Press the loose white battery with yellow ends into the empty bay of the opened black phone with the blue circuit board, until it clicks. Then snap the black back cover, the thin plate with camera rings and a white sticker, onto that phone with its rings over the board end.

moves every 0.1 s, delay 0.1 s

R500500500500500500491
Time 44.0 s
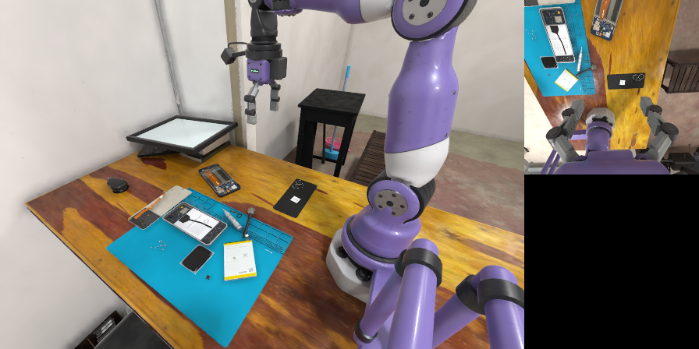C536 R501545371500600500552500585082

R499504496500495500500
R497510491500486500500
R495518483500475501500
R492526476500464501500
R491530472500458501500
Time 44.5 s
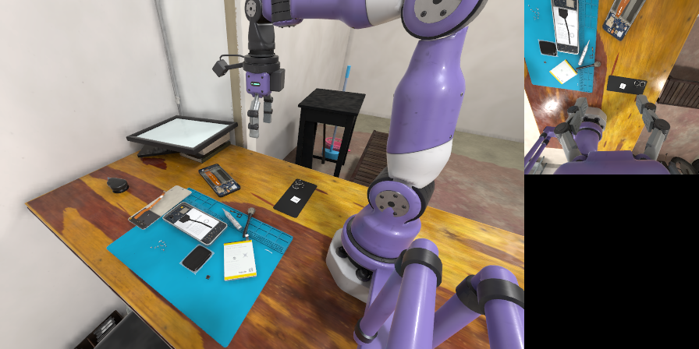C536 R499553364499600500518500598073

R490532470500456501500
R490532470499455501500
R490532470499455501500
R490532469499454502500
R491533469499454501500
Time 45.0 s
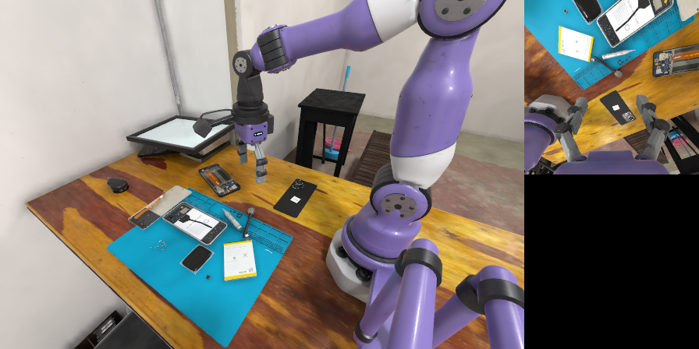C536 R494571347498600499438500578073

R490533469498455501500
R490532470498455501500
R491532470498456501500
R491532471498457501500
R492528477499466501500
